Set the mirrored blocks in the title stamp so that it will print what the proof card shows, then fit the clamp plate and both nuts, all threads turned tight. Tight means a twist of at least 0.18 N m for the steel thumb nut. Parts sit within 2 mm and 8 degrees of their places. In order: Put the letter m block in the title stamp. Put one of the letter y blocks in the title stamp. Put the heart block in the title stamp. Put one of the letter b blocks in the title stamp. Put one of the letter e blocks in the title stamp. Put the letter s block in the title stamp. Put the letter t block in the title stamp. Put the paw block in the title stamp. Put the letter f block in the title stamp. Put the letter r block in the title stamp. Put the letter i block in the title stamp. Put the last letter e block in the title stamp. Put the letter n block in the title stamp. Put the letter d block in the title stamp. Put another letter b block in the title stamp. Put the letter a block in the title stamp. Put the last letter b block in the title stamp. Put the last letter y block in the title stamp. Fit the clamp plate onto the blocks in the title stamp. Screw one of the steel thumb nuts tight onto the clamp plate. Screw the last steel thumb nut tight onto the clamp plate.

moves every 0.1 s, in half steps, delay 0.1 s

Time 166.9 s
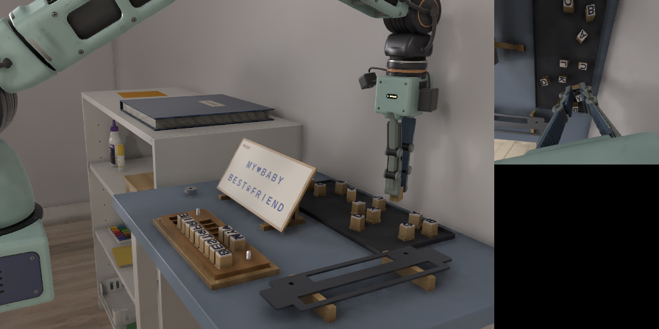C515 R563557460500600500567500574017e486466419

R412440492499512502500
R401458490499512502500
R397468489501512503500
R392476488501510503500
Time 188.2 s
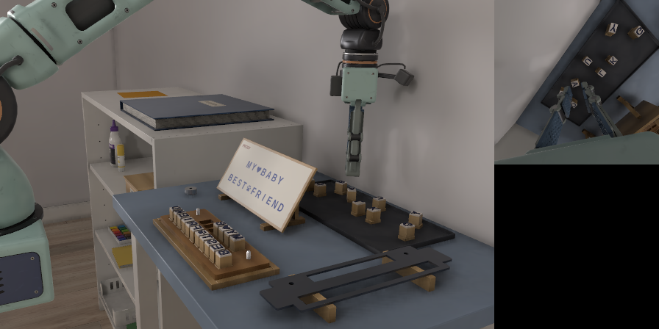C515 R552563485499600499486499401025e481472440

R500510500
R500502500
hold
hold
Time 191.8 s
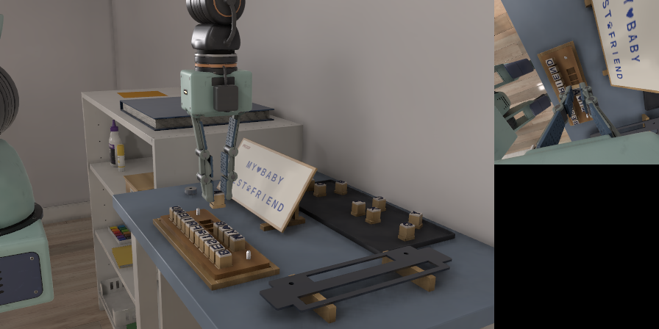C515 R488563441500600500590500543017e437433406

R499524502
R500508500
hold
hold
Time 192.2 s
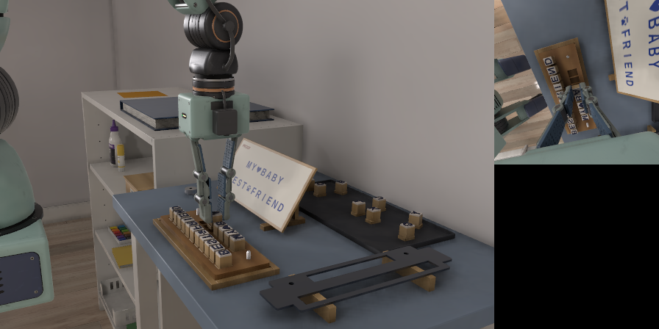C515 R488568441500600500589500545017e439433407

hold
R501502498
R501506498
R501508498
R500508500
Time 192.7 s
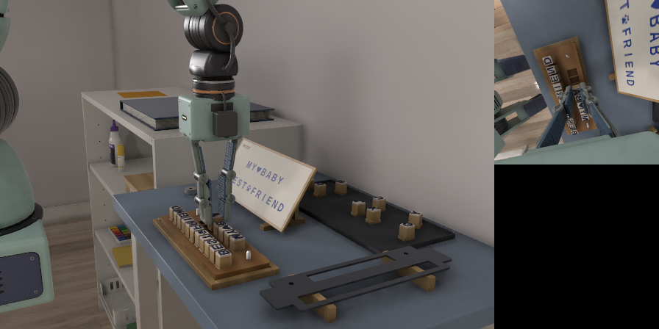C515 R488569441500600500590500544017e440434407

R500508500
R500510500
hold
hold
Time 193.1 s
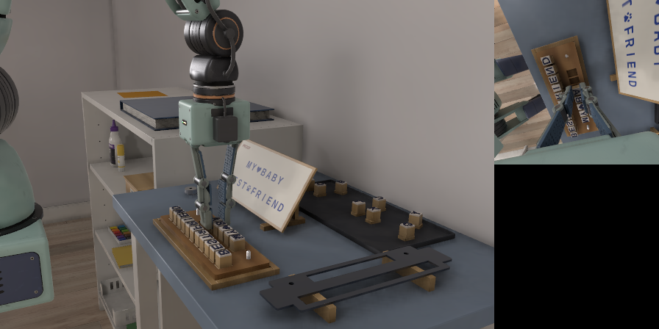C515 R488570441500600500590500544017e442434407

hold
R500500500498500499510
R500500500498500499508
R500500500500500500500
hold
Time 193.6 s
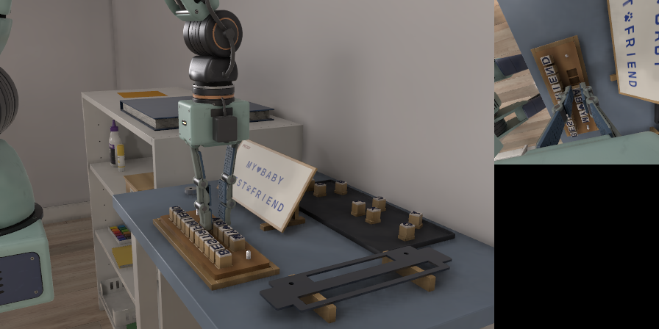C515 R488570441500600499590500544025e442434407

R502482501500504500500
R502450504500510500500
R514426512500520500500
R530418527500530500500
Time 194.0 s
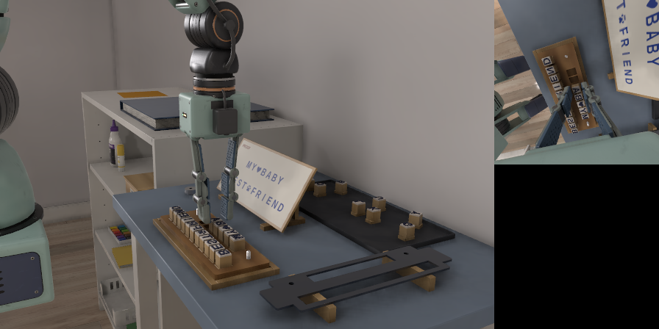C515 R488563442500600500592500540025e435432406

R547426541499536502500
R558440553499536502500
R569456563500538500500
R574468566500538500500
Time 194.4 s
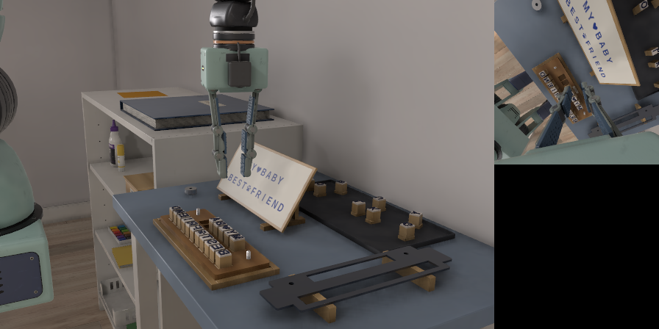C515 R499548451500600499599500515025e440434408

R575478567500538500500
R576488570501538498500
R576494570501536498500
R576500570501536498500
